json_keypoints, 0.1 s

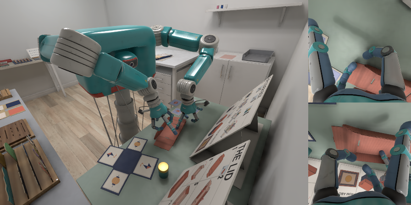R 396 0 65, 33 17 -93, 19 95 24, 22, tips 0 -18 111, 93 0 112, 0 17 111, -96 0 108. L 404 178 16, 3 20 -98, 100 -9 2, 22, tips 0 17 111, 94 0 110, 0 -18 111, -96 0 109. Base. Camera 760 -350 508, -67 53 -52, 65 76 -5
{"right": {"points": [356.1, -20.3, 175.8, 392.2, -19.7, 59.5, 400.3, 19.9, 69.7], "thumb": [0.0, -17.7, 111.2], "index": [92.8, 0.0, 111.6], "middle": [0.0, 17.3, 110.9], "ring": [-96.0, 0.0, 108.4]}, "left": {"points": [399.9, 152.9, 133.2, 424.8, 175.6, 16.2, 383.2, 179.5, 15.5], "thumb": [0.0, 17.5, 110.9], "index": [94.1, 0.0, 110.5], "middle": [0.0, -17.6, 111.1], "ring": [-96.0, 0.0, 108.7]}, "base": [0.0, 0.0, 0.000]}

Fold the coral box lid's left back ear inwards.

{"right": {"points": [379.7, -26.3, 176.8, 416.8, -30.9, 60.9, 413.7, 10.5, 65.7], "thumb": [0.0, -17.6, 111.0], "index": [95.8, 0.0, 108.6], "middle": [0.0, 17.6, 111.0], "ring": [-96.5, 0.0, 108.0]}, "left": {"points": [397.9, 149.3, 123.0, 422.4, 178.8, 7.4, 380.7, 182.9, 7.2], "thumb": [0.0, 18.2, 111.5], "index": [96.4, 0.0, 108.1], "middle": [0.0, -17.7, 111.5], "ring": [-81.4, 0.0, 119.4]}}
